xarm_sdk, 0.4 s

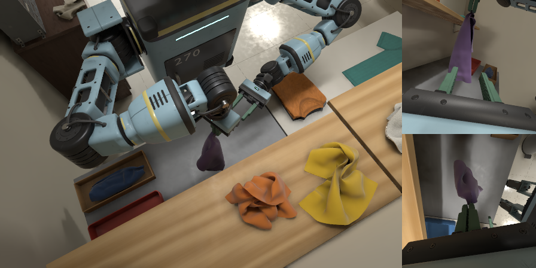R 372 -96 387, 4 -1 -100, -94 -34 -3, 2. L 296 33 242, 35 -93 -4, -94 -35 1, 48. Base. Camera 610 -234 1045, -35 13 -93, 47 88 -6
right.set_servo_cartesian([371.6, -96.2, 386.7, -178.1, -1.1, -70.1])
right.set_gripper_position(15)
left.set_servo_cartesian([295.7, 32.5, 242.2, 161.6, -87.8, -50.9])
left.set_gripper_position(370)
base.move(0.0, 0.0, 0.0)

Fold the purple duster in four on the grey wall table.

right.set_servo_cartesian([367.7, -97.4, 413.9, -176.1, -3.1, -57.5])
right.set_gripper_position(27)
left.set_servo_cartesian([299.5, 34.8, 240.4, 14.8, -86.8, 94.5])
left.set_gripper_position(351)
base.move(0.1, 0.0, 0.0)
